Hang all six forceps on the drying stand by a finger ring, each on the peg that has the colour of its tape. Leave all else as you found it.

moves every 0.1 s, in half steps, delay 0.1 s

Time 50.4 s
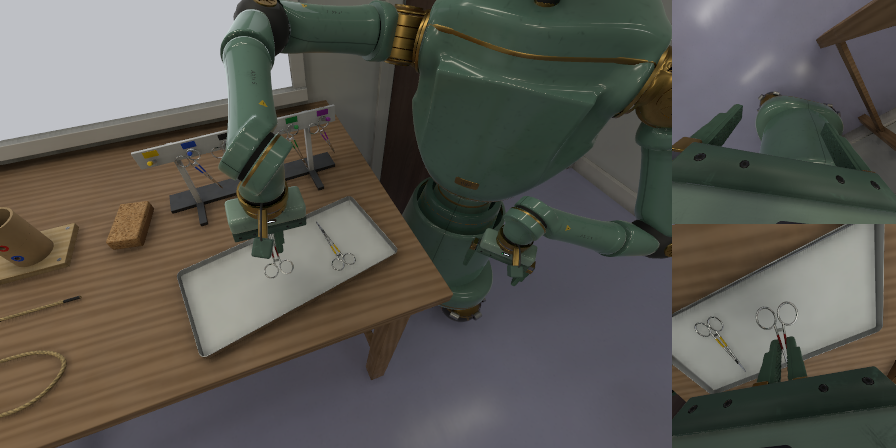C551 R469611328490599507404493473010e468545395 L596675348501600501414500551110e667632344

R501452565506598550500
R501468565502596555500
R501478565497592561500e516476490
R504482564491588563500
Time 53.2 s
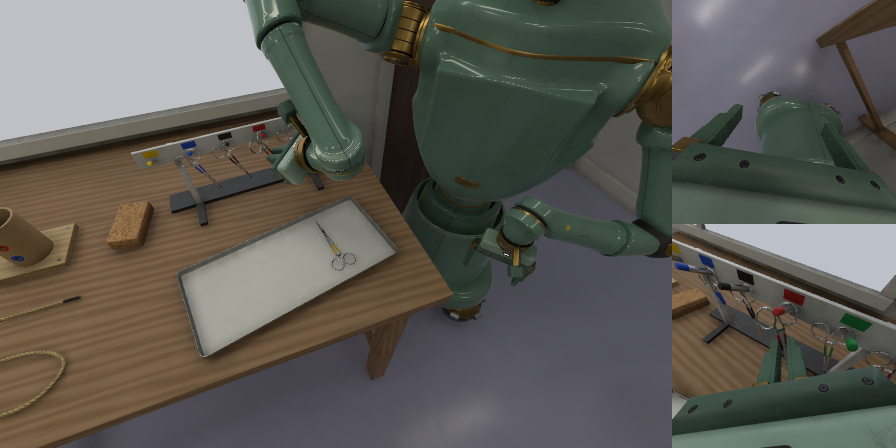C551 R464603380436548559551470580010e472532397 L596675348501600501414500551110e667632344

hold
R502498501500500500521
hold
hold
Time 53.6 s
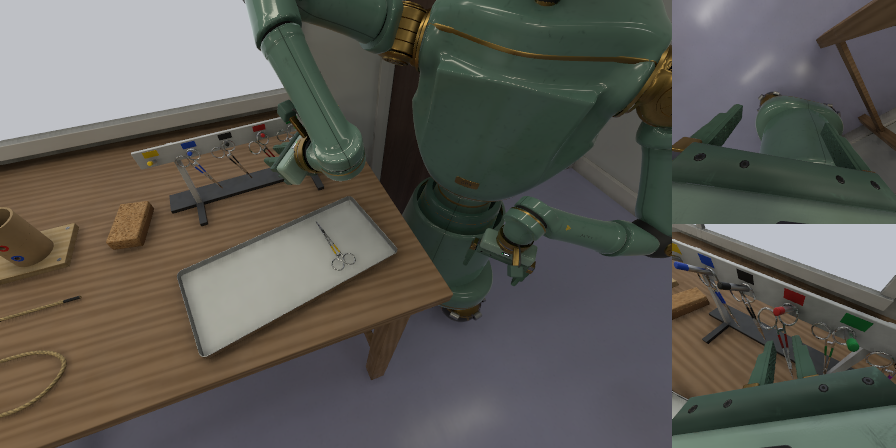C551 R464603380436548559552470580031e472532397 L596675348501600501414500551110e667632344

hold
hold
hold
R504500493
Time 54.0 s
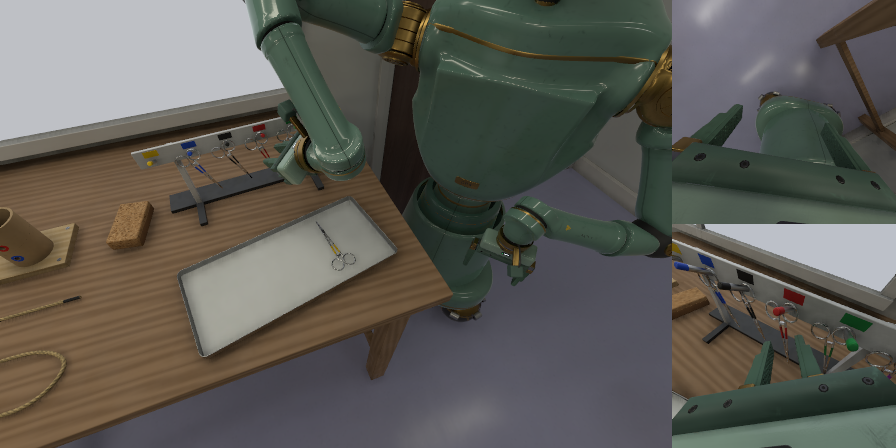C551 R464603380436548559552470580031e472532397 L596675348501600501414500551110e667632344

R508500484501498498500
R517502466504494491500
R526504453508488479500
R534508445514478462500
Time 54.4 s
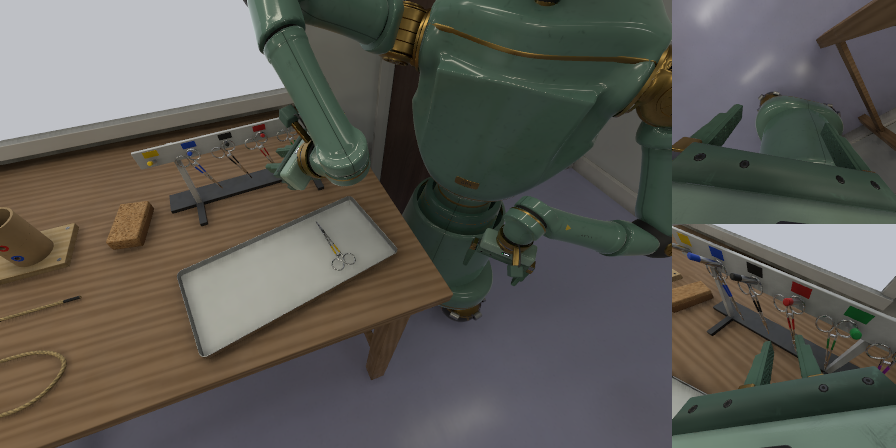C551 R466603375436550559548466581031e473532394 L596675348501600501414500551110e667632344

R537512447520464445500
R541516449525450432500
R545520451527438424500
R546520452525430423500
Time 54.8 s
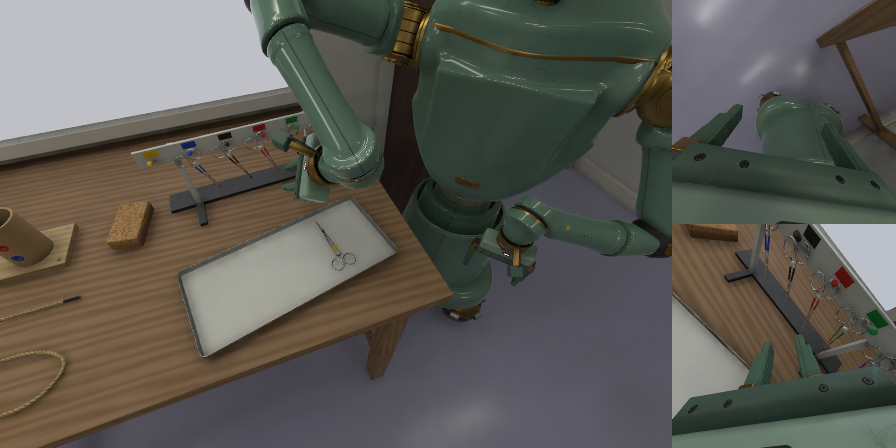C551 R474606364445567550505442582031e475533391 L596675348501600501414500551110e667632344

R546520452521424426500
R545520449515420429500
R545522451511416434500
R545524451506412438500
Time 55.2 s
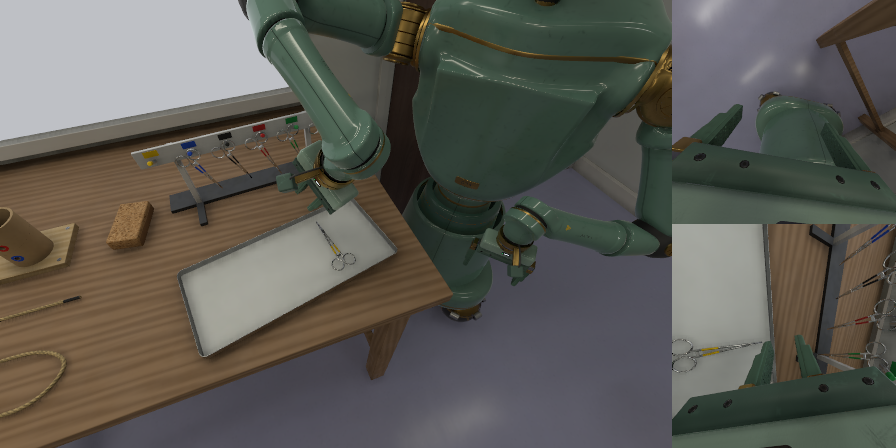C551 R483610353462586535435449556031e473536393 L596675348501600501414500551110e667632344

R546526452502408443500
R544532452494406448500
R539538457490404453500
R529540468486412460500
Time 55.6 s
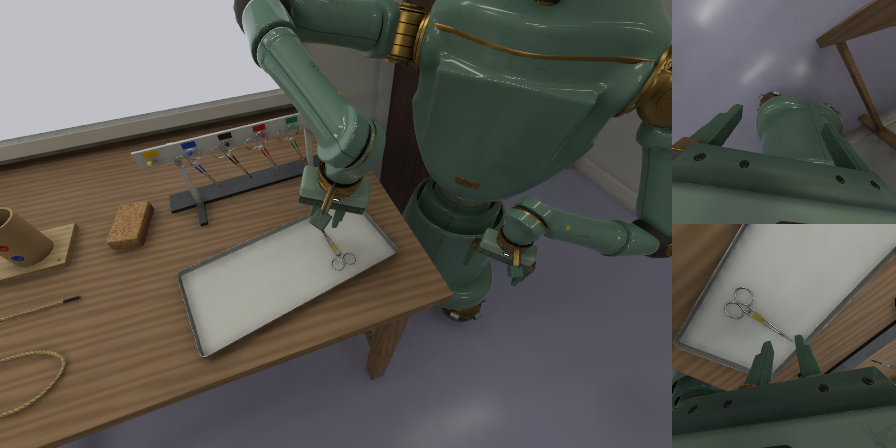C551 R492616343482597516402482500031e469541395 L596675348501600501414500551110e667632344

R521536479485424468500
R512524490487446478500
R504514497491466487500
R500506500494484495500
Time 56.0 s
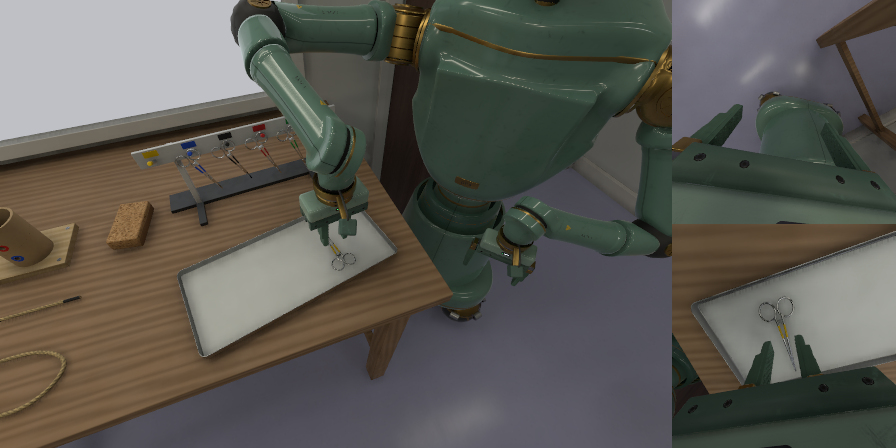C551 R496623339499600502411500454031e465548399 L596675348501600501414500551110e667632344

R502502501496494498500
R502500501498498499500
hold
hold
hold
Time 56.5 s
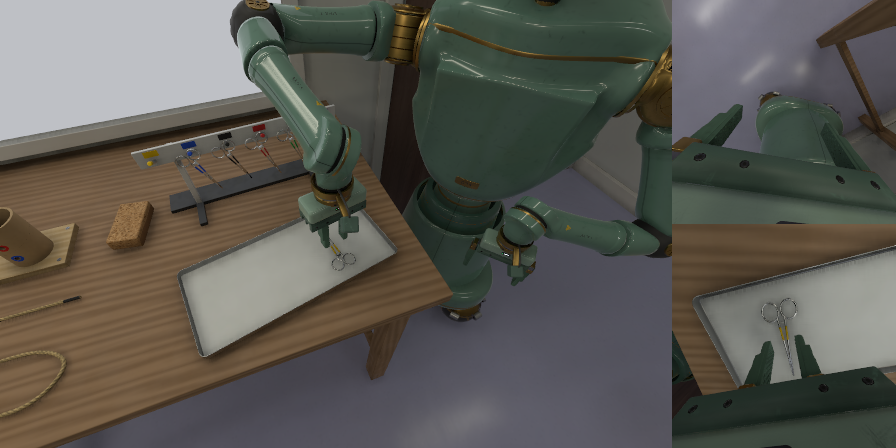C551 R496624339500600500414500450031e464550401 L596675348501600501414500551110e667632344

R498514499500502500500
R498528499502504501500
R498532499
R500524500
